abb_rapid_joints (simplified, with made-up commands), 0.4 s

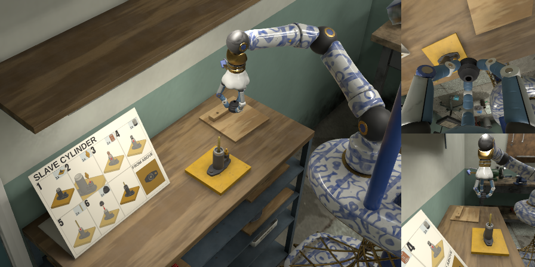R joints 22 66 100 91 115 -98 32, 480 215 221, -1 1 -100, -75 -66 0, 34, tips 0 -24 147, 22 13 146, -23 13 146. Torso joints 543. Camera -471 1300 1381, 53 -52 -67, -70 -72 0
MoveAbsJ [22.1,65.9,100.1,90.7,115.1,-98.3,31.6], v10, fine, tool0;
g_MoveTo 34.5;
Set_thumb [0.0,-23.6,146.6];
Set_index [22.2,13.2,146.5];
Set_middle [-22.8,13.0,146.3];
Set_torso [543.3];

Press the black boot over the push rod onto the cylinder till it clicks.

MoveAbsJ [8.2,65.1,96.2,85.8,115.1,-96.6,39.3], v300, fine, tool0;
g_MoveTo 19.6;
Set_thumb [0.0,-17.5,144.2];
Set_index [14.0,8.4,143.3];
Set_middle [-15.9,9.0,143.1];
